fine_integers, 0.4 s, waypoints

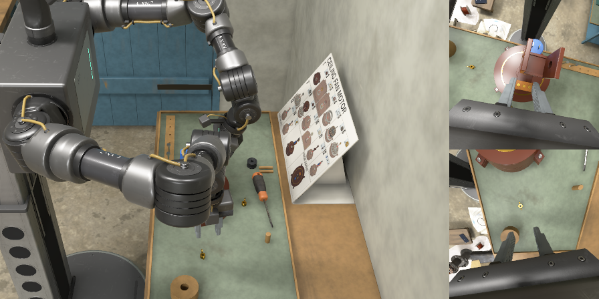R 435 -254 170, 0 0 -100, 98 19 0, 39. L 441 -18 191, -44 -1 -90, -3 100 0, 33. Base. Camera 405 -1148 1294, 5 73 -69, 100 -4 4
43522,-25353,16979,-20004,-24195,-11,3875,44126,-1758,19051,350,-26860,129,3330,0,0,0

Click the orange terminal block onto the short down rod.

43560,-25364,16940,-20000,-24191,-4,3875,44014,-1699,17978,334,-26882,110,2858,-1,2,0
